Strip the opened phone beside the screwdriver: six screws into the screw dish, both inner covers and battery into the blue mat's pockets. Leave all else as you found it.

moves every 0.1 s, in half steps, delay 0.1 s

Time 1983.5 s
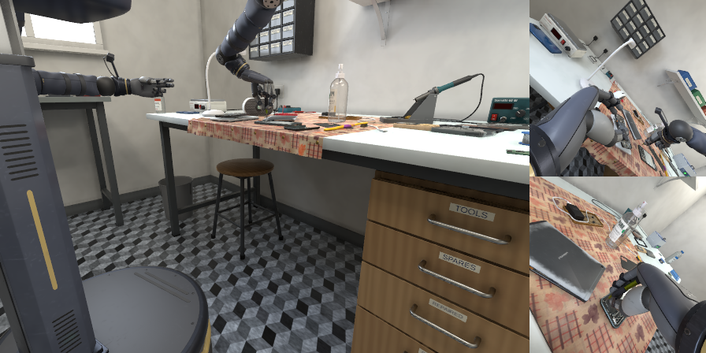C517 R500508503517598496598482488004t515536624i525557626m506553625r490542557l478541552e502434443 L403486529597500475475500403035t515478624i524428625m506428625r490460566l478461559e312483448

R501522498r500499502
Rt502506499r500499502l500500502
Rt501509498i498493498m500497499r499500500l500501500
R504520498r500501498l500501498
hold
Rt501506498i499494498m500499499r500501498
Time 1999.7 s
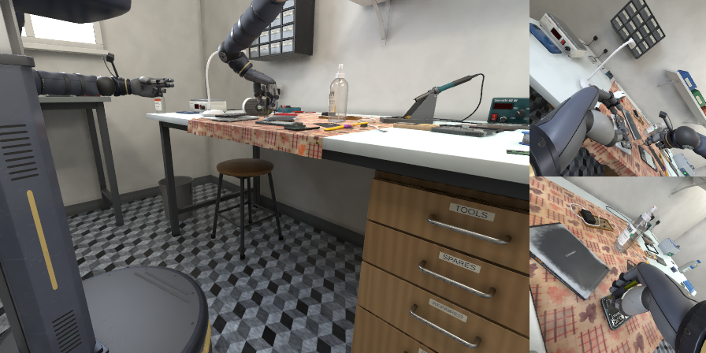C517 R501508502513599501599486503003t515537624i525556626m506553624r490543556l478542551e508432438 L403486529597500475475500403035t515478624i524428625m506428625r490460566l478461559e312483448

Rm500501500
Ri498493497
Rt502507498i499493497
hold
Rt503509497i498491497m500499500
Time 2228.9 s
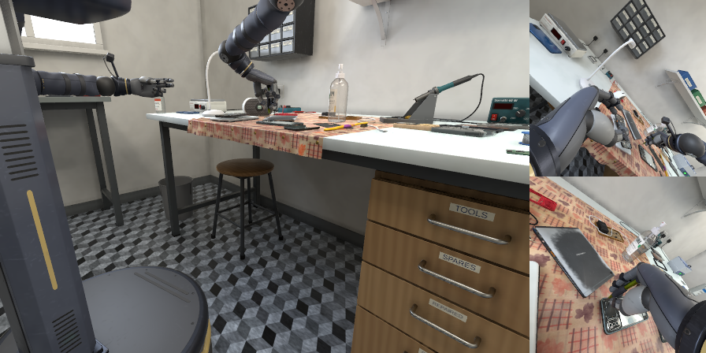C517 R502508503517599503595483525005t514536625i525558627m507554625r490540564l479539558e512439430 L403486529597500475475500403035t515478624i524428625m506428625r490460566l478461559e312483448

Rt500495500i500504500m500505500
Rt501493500i499508499m500511500r500500501
Ri499505499l500500501
Rm500506501r500500502
hold
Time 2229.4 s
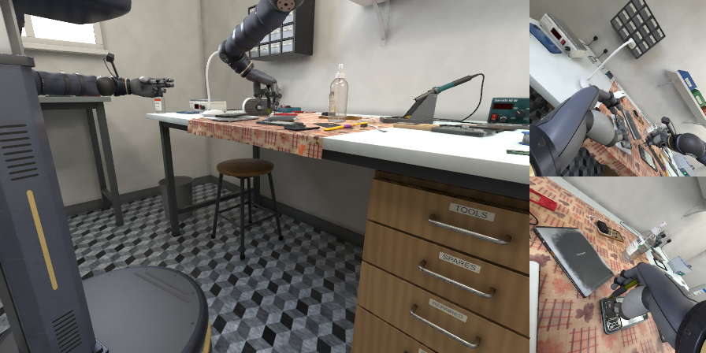C517 R502508503516599504595483525022t514529625i524566626m507565624r490540565l479539558e512439430 L403486529597500475475500403035t515478624i524428625m506428625r490460566l478461559e312483448

R501510498499502502500
R501512498499516502500
R501514498501530503500
R500514500502534501500i500499500
R500514500500534500500
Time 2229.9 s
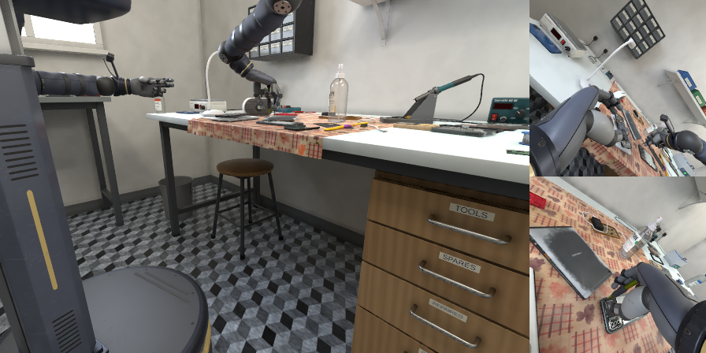C517 R502508503516599503598484513024t515528625i524566626m507566625r490540566l478539559e510440432 L403486529597500475475500403035t515478624i524428625m506428625r490460566l478461559e312483448

R500514500499522502500
hold
hold
hold
hold
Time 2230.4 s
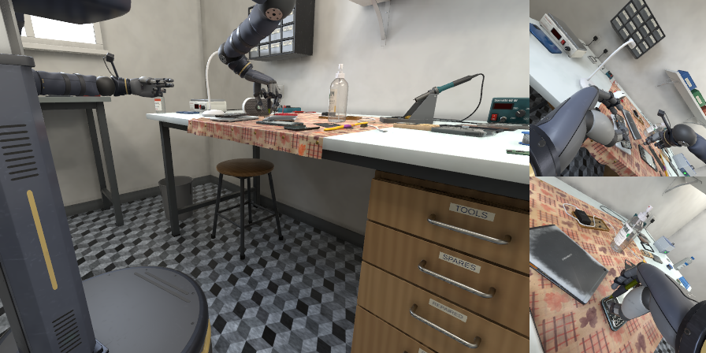C517 R502508503516599501599484497024t515527625i524565626m507566625r490540566l478539559e506442435 L403486529597500475475500403035t515478624i524428625m506428625r490460566l478461559e312483448

hold
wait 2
R499514497t500505500i500495500m500495500
Rt500506500i500494500
Rt500506500i499494500m500494500
Rt500505500i499494500m500494500
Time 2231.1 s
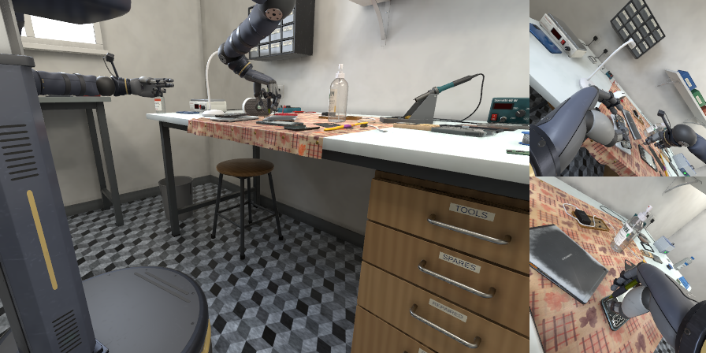C517 R502508503516599501599484497015t515532625i524561626m507562626r490540566l478539559e506442435 L403486529597500475475500403035t515478624i524428625m506428625r490460566l478461559e312483448

Rt500505500m500494500
Rt501503499i500498499m500499499
Rt501508497i499496498m499498498r500500498l501500499
Rt502514494i499492496m499495496r500500497l501500497
Rt502516493i498491496m499494496
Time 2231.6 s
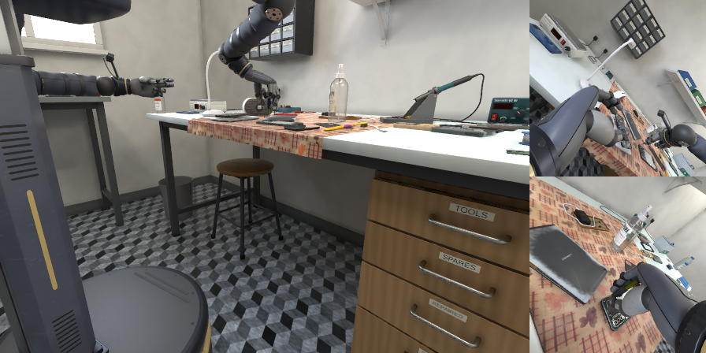C517 R502508503516599501599484497006t515537624i524558625m506557624r490540565l479539559e506443435 L403486529597500475475500403035t515478624i524428625m506428625r490460566l478461559e312483448

R499516497t502516494i498490497r500500497
R502518497t502516494i498490497m500496499r500500497l501500498
R502518497497494501500i498489496l501501498
R500518496497490501500t502516494r500500497l500501498
R500518496499486502500t502517494i497489496m500496499l500500498
